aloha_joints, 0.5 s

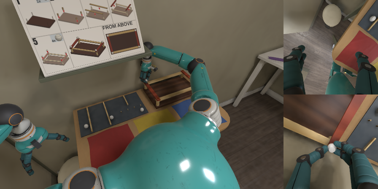R joints 97 70 -53 84 -90 99 105, 582 -298 100, 1 4 -100, -36 93 4, 11, tips 0 -14 145, 12 15 146, -12 13 146. L joints 105 114 -54 134 -61 94 -20, 331 330 184, 0 -1 -100, 34 -94 1, 126, tips 0 75 145, 12 -74 147, -12 -74 147. Torso joints 378. Base. Camera -74 147 719, 61 -38 -69, -55 -84 -3
[1.826, 1.993, -0.949, 2.342, -1.069, 1.643, -0.354, 1.00, 0.000, 0.075, 0.145, 0.012, -0.074, 0.147, -0.012, -0.074, 0.147, 1.688, 1.227, -0.927, 1.471, -1.562, 1.722, 1.839, 0.09, 0.000, -0.014, 0.145, 0.012, 0.015, 0.146, -0.012, 0.013, 0.146, 0.378, 0.000, 0.000, 0.000]

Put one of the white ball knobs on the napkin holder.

[1.826, 1.992, -0.949, 2.342, -1.069, 1.643, -0.354, 1.00, 0.000, 0.075, 0.145, 0.012, -0.074, 0.147, -0.012, -0.074, 0.147, 1.689, 1.227, -0.927, 1.471, -1.562, 1.722, 1.839, 0.12, 0.000, -0.017, 0.145, 0.012, 0.018, 0.146, -0.012, 0.016, 0.146, 0.378, 0.000, 0.000, 0.000]
